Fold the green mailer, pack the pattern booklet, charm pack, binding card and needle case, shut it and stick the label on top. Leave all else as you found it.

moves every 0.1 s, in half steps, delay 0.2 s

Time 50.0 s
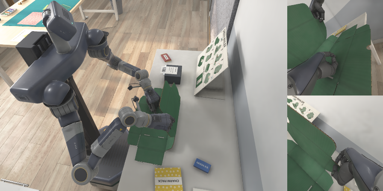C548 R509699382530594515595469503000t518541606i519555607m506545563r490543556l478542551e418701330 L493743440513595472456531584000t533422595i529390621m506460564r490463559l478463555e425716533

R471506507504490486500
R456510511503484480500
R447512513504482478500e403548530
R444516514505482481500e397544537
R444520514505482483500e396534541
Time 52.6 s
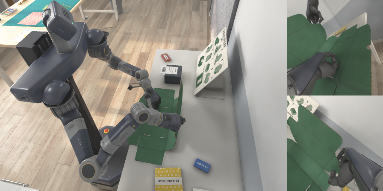C548 R519697380508599514600491503022t517522607i517575607m506544571r490540561l478539557e434686329 L493743440513595472456531584000t533422595i530389621m506460564r490463559l478463555e425716533

R525464478497480503500m500500501
R508490471496466493500
R501508465495458488500r500501502l501500501 Li497522505
R498512462495454488500
R498512462495452488500
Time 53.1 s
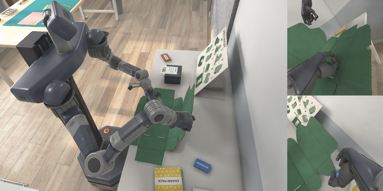C548 R525690373504599512596493527022t517521607i517573608m506544574r490539565l478539559e438680329 L493743440513595472456531584000t533422595i529390621m506460564r490463559l478463555e425716533

R499514465495454488500
R502518469495454488500e494504498
R504522476496452491500
R510532486498452493500
R515542500502452494500
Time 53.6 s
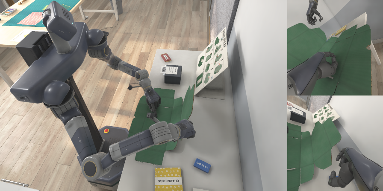C548 R526695364510599511573486566022t517521607i517573608m506544574r490540566l479539560e436683329 L493743440513595472456531584000t533422595i529390621m506460564r490463559l478463555e425716533

R517548507503452497500
R519548507501452498500
R513532506501466498500
R505512503
hold
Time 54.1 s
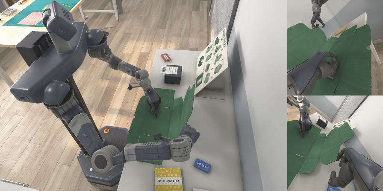C548 R530706365507598516539482590022t517521607i517573608m506544574r490540566l479539560e446681336 L493743440513595472456531584000t533422595i529390621m506460564r490463559l478463555e425716533

hold
hold
Rt507504502i499505503m500500503
Rt530519502i500521509m499503521r500497508l500499502
Rt546539494i502547504m497538549r498515541l498502521
Rt543555479i505560488m497591537r492562553l491528542
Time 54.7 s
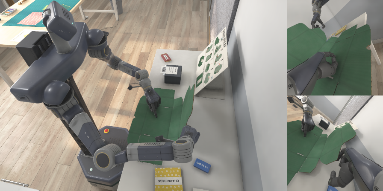C548 R530706365507598516539482590022t521523608i516576610m506543576r490540566l479539560e446681336 L493743440513595472456531584000t533422595i529390621m506460564r490463559l478463555e425716533

Rt517560468i508542484m499600507r493598526l483573530
Rt495548469i509522485r495589490l483577505
Rt489526482i506508493m501523485r499547476 Li499522505
Rt491508495i503502498m501501499r500514487
Rt493496508i502492508m501464518r501488509l500499500
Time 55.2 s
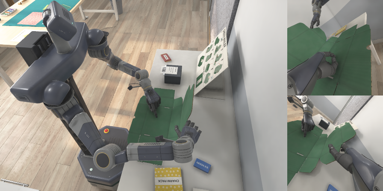C548 R530706365507598516539482590030t565598575i525640600m504647609r483637606l462611595e446681336 L493743440513595472456531584000t533422595i529390621m506460564r490463559l478463555e425716533

Rt490488515i503480517m501412506r504436521l504468515
Rt483482518i502475518m501400462r507400490l513429502
Rt479482512i500483512m501436441r506415448l516426469
Rt482490505i501491505m500479455l508453454
Rt490493503i501495502m500498485l505489466
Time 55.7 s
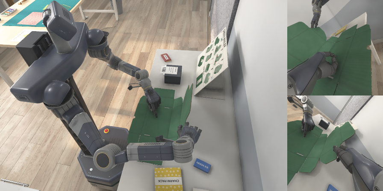C548 R530706365507598516539482590000t546588591i529620616m505546597r488556608l473564601e446681336 L493743440513595472456531584000t533422595i529390621m506460564r490463559l478463555e425716533

Rt492498499i502492503m500500493r500500493l503501486
Rt495498499i503493503r500501495l502501495
Rt497498498i503494503l501500497
Rt498500497i504493503r500501497 Li498522505
Rt498501496i504493503
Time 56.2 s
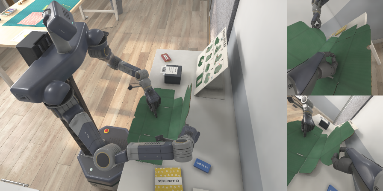C548 R530706366507598516539483590000t535576597i526613620m505540565r490537561l478537556e447681336 L493743440513595472456531584000t533422595i529390621m506460564r490463559l478463555e425716533

Rt497501497i504493502
Ri505493502
R498504491502500499500t496502498 L495526505
R498514477512502493500 L495512505i497523506
R496526460524504488500t496503498 L495494505
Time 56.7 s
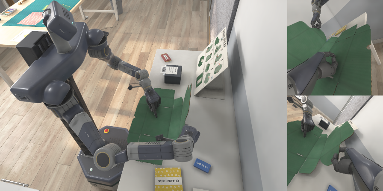C548 R530706366507598516539483590000t535573596i528609622m505540564r490537559l478537555e446681336 L493743440513595472456531584000t533422595i529390621m506460564r490463559l478463555e425716533

R492532459528504487500t496504498i505496501 L492482506514502504500
R492534469526504486500 L487480509512502503500i498520504
R491538487522504489500t496505497e481530503 L475484510514500504500
R491544502517502490500t497505497 L462490511513500506500i499505500
R492546508513502491500t497505497 L460496510513500506500i500500499
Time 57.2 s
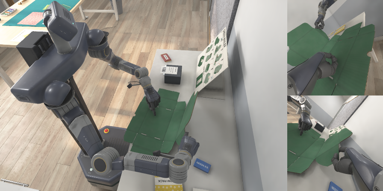C548 R530713359516593534540463584000t534575595i528609621m505540564r490537559l478537555e441689336 L491739441511597477457525586000t533422595i527408626m506460564r490463559l478463555e428715533

R493546512512502493500t497506497 L466500510511500505500i500498499
R493540517t497506497i505493503 L478510505507502504500i500496499
R492534523501500498500i505493503 L489522501i500496499
R489532526496498501500t498505497 L495532503i501494499
R488540530 L498542501i502493499
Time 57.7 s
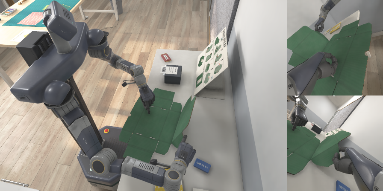C548 R529723362523587544540450577000t533579594i529614620m506540564r490537559l478537555e437697339 L483738443507599486456516588000t533422595i526408625m506460564r490463559l478463555e427714535

R489548534491494504500t500502500i505488505 L500546500i503491499
R487554540486492505500t500501501i506485506 L501548498i503491499
R486558544482490504500t501500502i506482508 Li503493499
R482558545480488505500t501497504i506478509 Li502496499
R471550538478486506500t501496504i506475511 Li502498500
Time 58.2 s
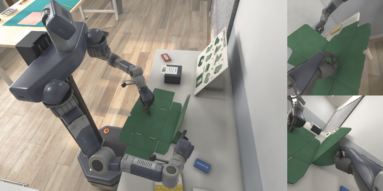C548 R528724368522587545541450576000t531583590i528624614m506540564r490537559l478537555e436700341 L482741443508598481456521587000t533422595i528391621m506460564r490463559l478463555e424713537

R460540527476484506500t502495505i505471513e479512492
R454536517476484506500t502497504i502470513
R453536512476486504500t503496505i499469514 Li501503501
R454536509474486505500t503496505i496469513 Li501503502
R457534507473484507500i494470513 Li501504502
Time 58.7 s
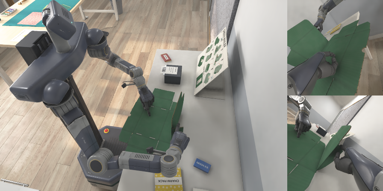C548 R520721375516590540536457583000t530580592i538622614m506540564r490537559l478537555e432701339 L482741444509598481456521587000t533422595i529386620m506460564r490463559l478463555e423713537

R457538505475486508500t504498503i492470512 Li502505502
R464538505478488506500t505499502i490474510 Li502506502
R481538501482492506500t505501500i489475509
R499538496t504502498i488476508 L503526495i502506503
R507536496490502506500i489479506 Li502507503
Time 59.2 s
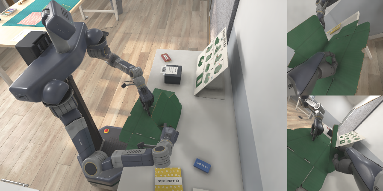C548 R508720378510595530525469592000t533574599i540608621m506540564r490537559l478537555e428702337 L482741444509598481456521587000t533422595i528387620m506460564r490463559l478463555e423713537

Rt503504497i489480506 Li502507503
Ri490481505 Li502508503
Rt500506496i492484504
Ri492482504
Rt499507495i494491502 Li502508503
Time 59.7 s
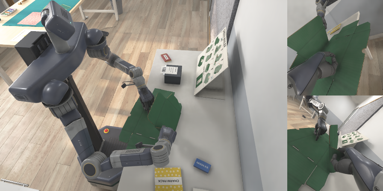C548 R507720377509596528525471592000t536571599i531602624m506540564r490537559l478537555e428702337 L482741443509598481456521587000t533422595i528388621m506460564r490463559l478463555e424713537

Rt502479517i501500500
Rt503466521 Li502509503
Rt503468517 Li502509503
Rt502465510m500501501
Rt500457506 Li501510504
